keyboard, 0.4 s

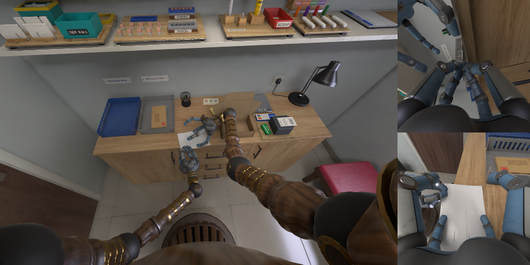R -43 870 590, -84 50 -20, 18 61 77, 149, tips 0 -85 178, 84 0 179, 1 84 179, -84 -1 179. L -88 918 503, -25 5 97, 51 86 9, 6, tips 0 13 178, 13 -1 179, 1 -13 178, -13 0 178. Base. Head -5 55. Camera 1755, 0 82 57, 100 0 0

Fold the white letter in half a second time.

R> z6 middle 0 1 0 ring -1 1 -1 L> d18 r32 w4 k7 j28 x6
